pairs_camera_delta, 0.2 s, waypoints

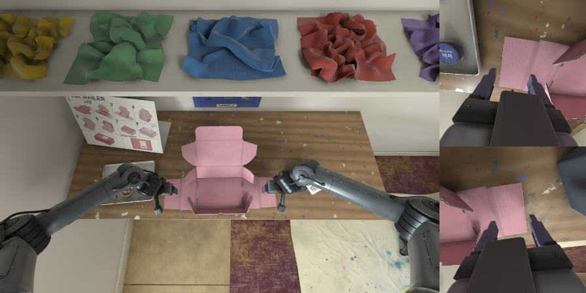R 245 205 863, -5 36 93, 100 0 6, 70. L -245 213 859, 5 36 93, 100 -4 -4, 70. Base. Camera 937, 0 -36 -93

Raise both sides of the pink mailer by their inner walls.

R: position x=-1 y=+7 z=+15 rotation rx=+0.1 ry=+0.0 rz=+0.1 | L: position x=+3 y=+7 z=+15 | base forward=+0 left=+0 turn_left=+0.0
